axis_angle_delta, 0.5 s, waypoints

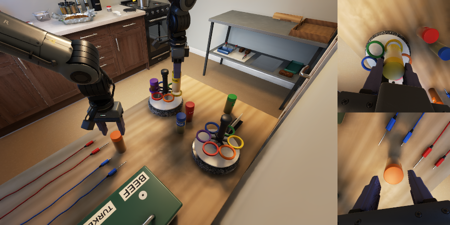R 335 -283 127, 0 0 -100, -71 -71 0, 54. L 320 75 208, 0 0 -100, 71 -71 0, 40. Base. Camera 738 -401 579, -50 50 -70, 71 70 -1

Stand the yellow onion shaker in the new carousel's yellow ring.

right position: 0.0 0.0 0.0; rotation: -0.53 -0.84 0.11 0.1
left position: 0.1 0.1 -1.2; rotation: -0.42 -0.31 0.86 0.1; gripper: 3.0
base: 0.0 0.0 0.0
